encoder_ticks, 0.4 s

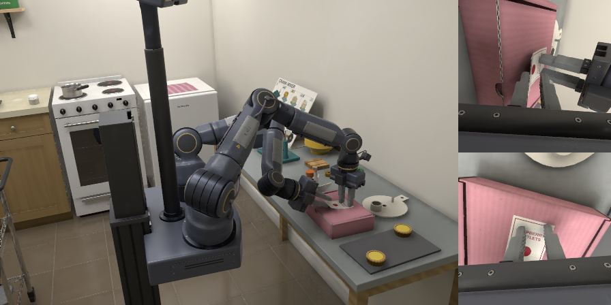R joints -49 76 -66 75 -132 -65 145, 557 -63 67, 1 -1 -100, 38 -93 1, 25. L joints -5 80 46 114 36 -96 35, 482 -60 80, 88 2 -47, 47 2 88, 15. Torso joints 529. Base. Camera -111 -1188 786, 21 90 -38, 97 -25 -5
1495,2914,1296,2906,551,1308,3700,25,1992,2961,2566,3344,2458,951,2443,15,529,0,0,2048

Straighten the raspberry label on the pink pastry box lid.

1499,2921,1299,2904,552,1312,3701,25,1962,2884,2582,3454,2545,904,2506,55,528,0,0,2048
